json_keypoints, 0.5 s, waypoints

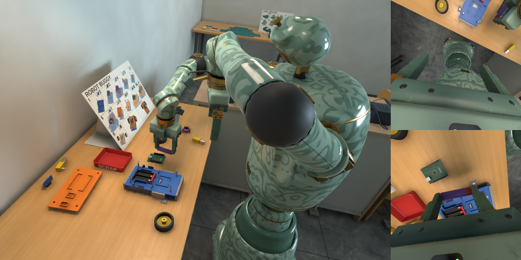R 484 -57 114, -1 -1 -100, -93 36 0, 64. L 333 103 350, 0 0 -100, 0 -100 0, 110. Base. Camera 413 679 728, -4 -82 -57, -100 -1 9
{"right": {"points": [485.1, -56.3, 233.7, 523.4, -72.2, 113.6, 445.6, -41.7, 113.8]}, "left": {"points": [333.5, 102.4, 470.0, 333.5, 37.5, 349.9, 333.3, 167.5, 350.0]}, "base": [0.0, 0.0, 0.000]}

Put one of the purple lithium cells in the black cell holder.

{"right": {"points": [546.3, 21.1, 200.3, 583.0, 13.1, 80.6, 510.9, 28.5, 80.1]}, "left": {"points": [333.4, 102.6, 469.9, 333.4, 37.7, 349.8, 333.3, 167.7, 349.9]}, "base": [0.1, 0.1, 0.000]}
